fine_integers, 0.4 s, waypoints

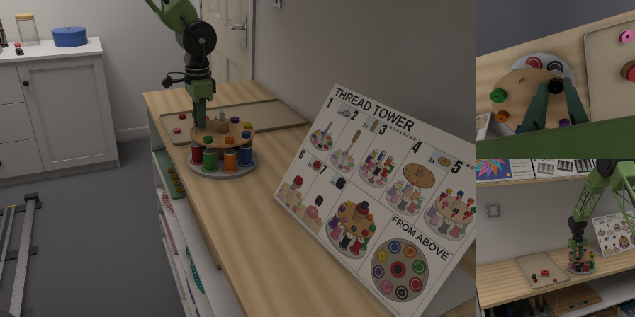R 830 -18 915, 0 0 -100, 4 100 0, 28. Base. Camera 535 -995 1369, 34 81 -48, 92 -39 0
83046,-1750,91474,-694,-31385,2,2776,0,0,0

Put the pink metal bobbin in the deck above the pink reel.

83044,-1750,91822,-696,-31399,-2,3573,3,6,3
